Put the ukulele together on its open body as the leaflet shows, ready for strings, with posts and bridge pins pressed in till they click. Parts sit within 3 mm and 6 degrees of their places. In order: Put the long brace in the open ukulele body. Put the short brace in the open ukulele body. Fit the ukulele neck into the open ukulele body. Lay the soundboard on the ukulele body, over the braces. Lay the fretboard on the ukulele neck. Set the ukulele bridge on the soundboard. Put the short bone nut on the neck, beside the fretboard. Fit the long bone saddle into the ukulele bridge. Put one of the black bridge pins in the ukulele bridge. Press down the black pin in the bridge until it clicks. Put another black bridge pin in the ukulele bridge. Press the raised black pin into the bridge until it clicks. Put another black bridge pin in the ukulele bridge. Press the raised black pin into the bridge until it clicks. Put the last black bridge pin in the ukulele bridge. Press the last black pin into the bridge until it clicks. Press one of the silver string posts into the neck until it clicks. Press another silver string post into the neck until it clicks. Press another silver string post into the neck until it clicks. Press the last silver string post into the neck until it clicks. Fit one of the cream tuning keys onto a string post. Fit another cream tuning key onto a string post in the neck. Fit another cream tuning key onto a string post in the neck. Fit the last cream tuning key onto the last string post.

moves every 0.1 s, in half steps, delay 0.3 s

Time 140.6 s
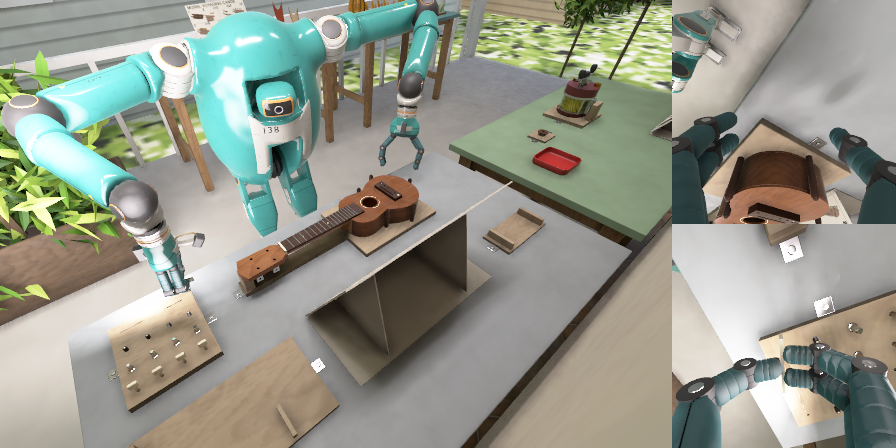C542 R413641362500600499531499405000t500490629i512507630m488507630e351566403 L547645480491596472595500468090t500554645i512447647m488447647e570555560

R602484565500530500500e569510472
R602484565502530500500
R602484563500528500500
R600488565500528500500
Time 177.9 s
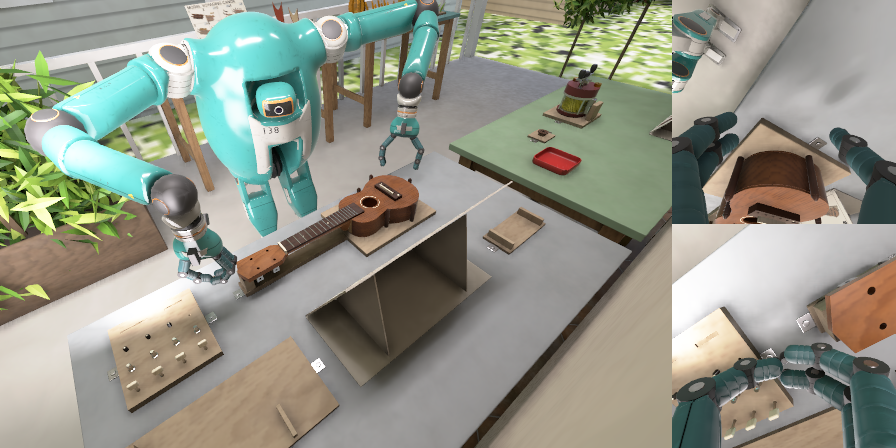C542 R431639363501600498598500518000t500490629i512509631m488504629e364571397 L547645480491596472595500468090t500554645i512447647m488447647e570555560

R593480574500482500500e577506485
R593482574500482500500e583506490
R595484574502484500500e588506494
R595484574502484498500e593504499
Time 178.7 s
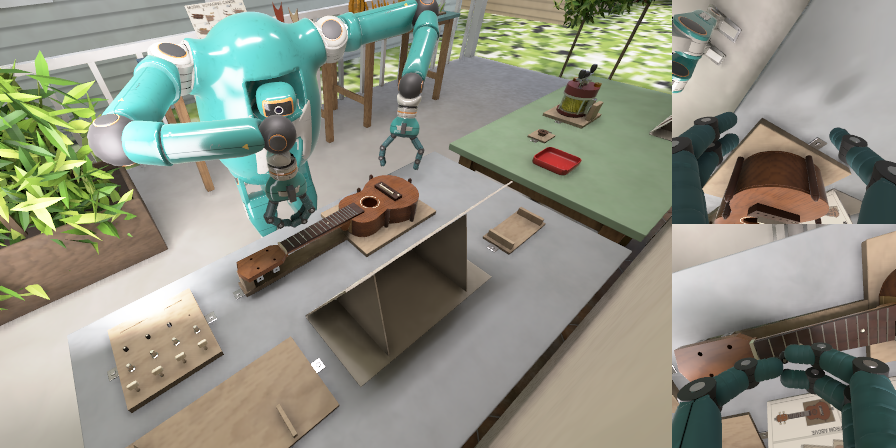C542 R472630396500600499590500545000t500490630i512509632m488504629e397572391 L547646480491596473595500468090t500554645i512447647m488447647e570555560

R595496576500482498500
R595498576500480498500
R595500576500480500500
R593504574500480500500
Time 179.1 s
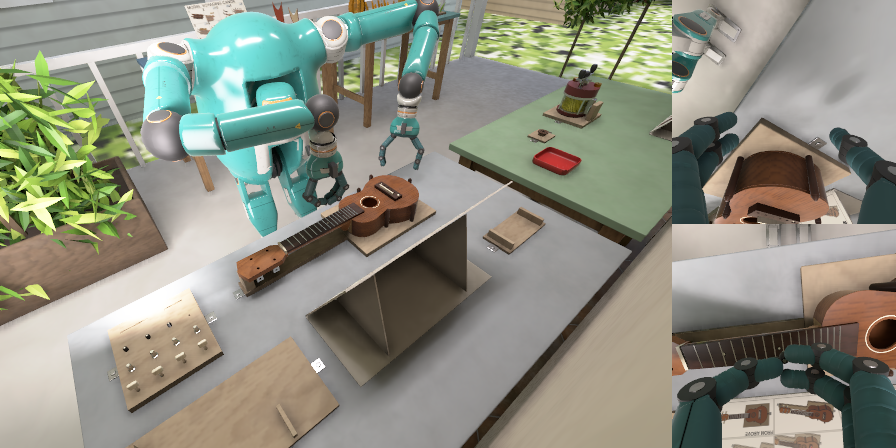C542 R493628413500600499583500556000t500490630i512509632m488504629e420572396 L547645480491596472595500468090t500554645i512447647m488447647e570555560

R591510572500480498500e588494568
R586516569500480498500
R573524556500482498500
R555532544500486498500
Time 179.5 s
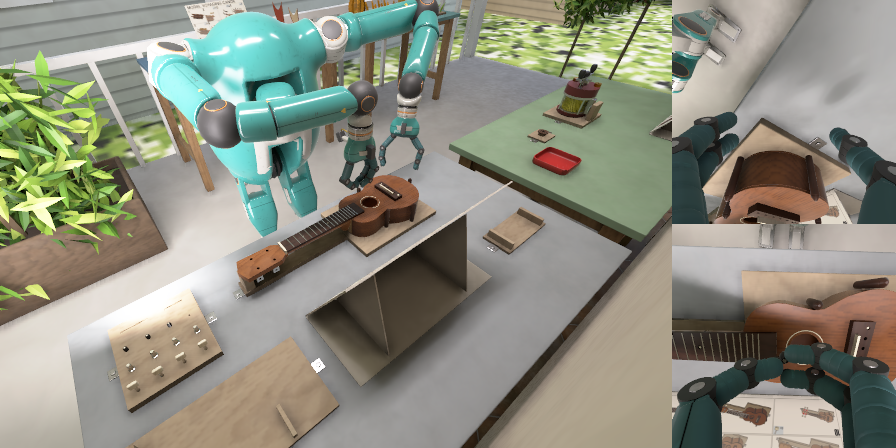C542 R514628429500600499574501568000t500490630i512509632m488504629e443572408 L547645480491596473595500468090t500554645i512447647m488447647e570555560

R535530526500492498500
R517524512500496498500
R507514505
hold
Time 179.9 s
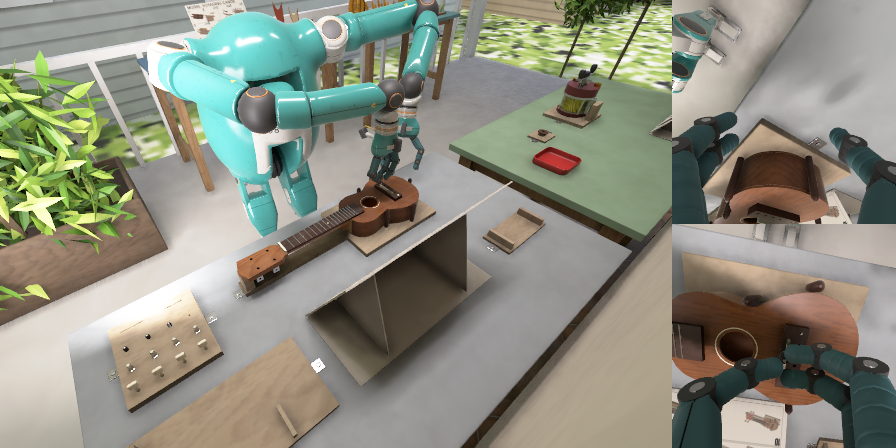C542 R530633442500600499564501577000t500490630i512509632m488504629e458573423 L547646480491596473595500468090t500554645i512447647m488447647e570555560

R500502500
hold
hold
hold
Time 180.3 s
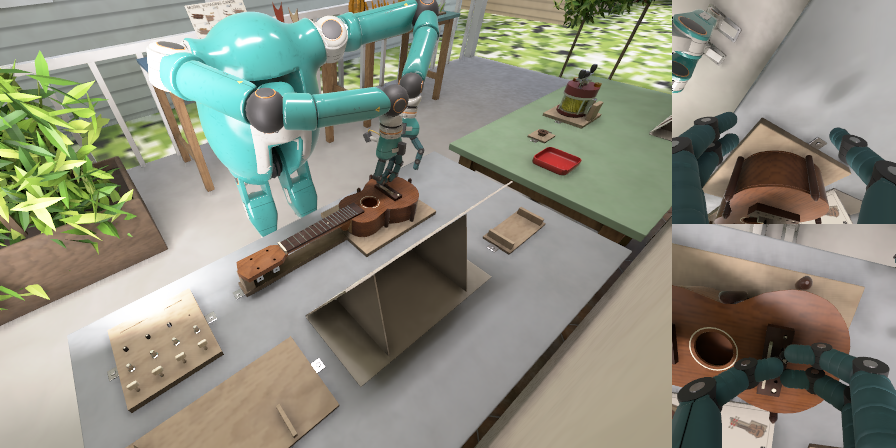C542 R533636444501600499562500578000t500490630i512509632m488504629e460575426 L547645480491596472595500468090t500554645i512447647m488447647e570555560

R500502498
R500506498500502500500
R500506498
R500506500
hold
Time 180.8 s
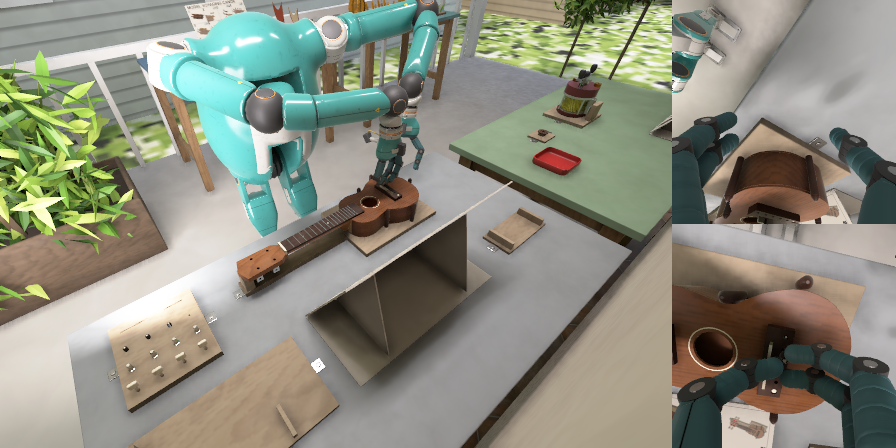C542 R533637444501600499563500578000t500490630i512509632m488504629e460575426 L547645480491596472595500468090t500554645i512447647m488447647e570555560

hold
Rt500502499i500498500m500499500
Rm500498500
Ri500499500
